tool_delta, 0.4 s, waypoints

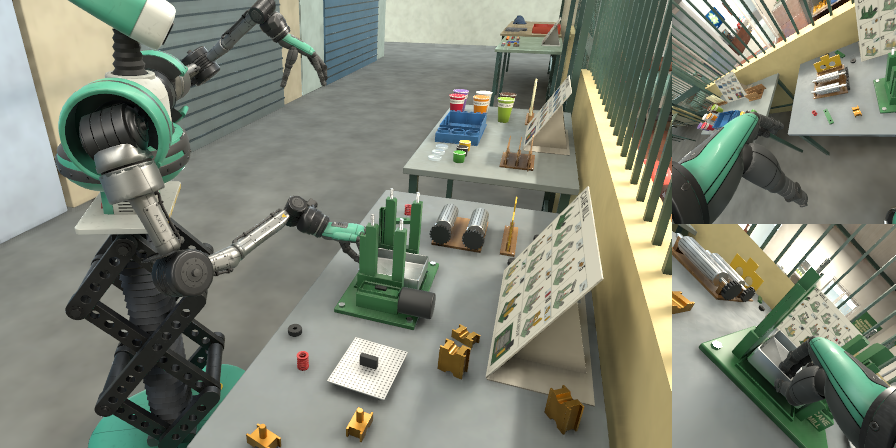R 71 652 1104, 42 90 -13, 90 -43 -8, 0, tips 15 39 123, 21 53 125, 5 50 125, -12 47 122, -27 49 109. L -95 280 1488, 0 100 -1, -98 -1 -22, 96, tips 15 12 123, 21 -106 124, 4 -106 125, -13 -107 122, -28 -104 102. Base. Camera 706, 0 44 90, 100 1 0

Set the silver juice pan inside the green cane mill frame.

R500498504499500500500t494522490i499481491m499491495r501496498l500500500 L500500500 B500500500
